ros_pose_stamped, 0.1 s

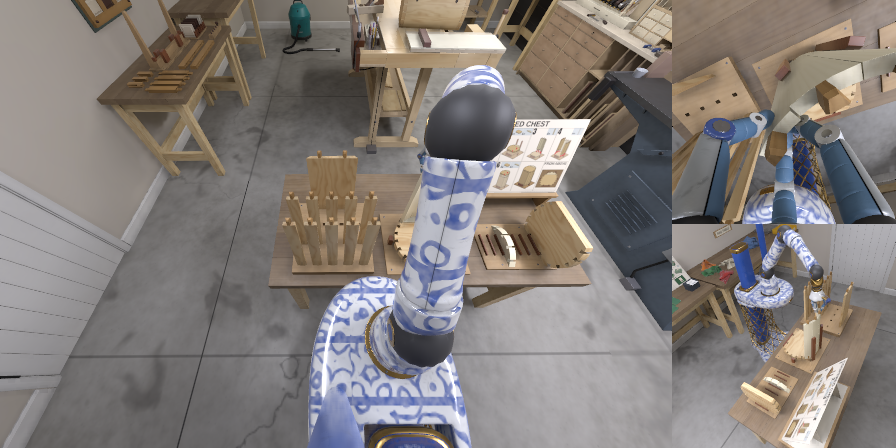R 538 -153 325, 5 0 -100, -79 -62 -4, 6, tips 0 -20 147, 4 4 147, -6 4 146. Base. Head 0 58. Camera 9 151 861, 53 0 -85, 0 -100 0
pose: {position: {x: 0.5382, y: -0.1529, z: 0.3251}, orientation: {x: -0.898, y: 0.438, z: -0.024, w: 0.011}}
gripper: {position: 0.0058}
thumb: {thumb_x: 0.0000, thumb_y: -0.0195, thumb_z: 0.1468}
index: {index_x: 0.0044, index_y: 0.0036, index_z: 0.1467}
middle: {middle_x: -0.0061, middle_y: 0.0043, middle_z: 0.1459}
base: {forward: 0.0000, left: 0.0000, turn_left: 0.000}
head: {pan: 0.001, tilt: 1.013}

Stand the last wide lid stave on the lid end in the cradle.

pose: {position: {x: 0.5388, y: -0.1520, z: 0.3225}, orientation: {x: -0.898, y: 0.438, z: -0.024, w: 0.011}}
gripper: {position: 0.0067}
thumb: {thumb_x: 0.0000, thumb_y: -0.0031, thumb_z: 0.1390}
index: {index_x: -0.0139, index_y: -0.0078, index_z: 0.1328}
middle: {middle_x: 0.0110, middle_y: -0.0059, middle_z: 0.1333}
base: {forward: 0.0000, left: 0.0001, turn_left: 0.000}
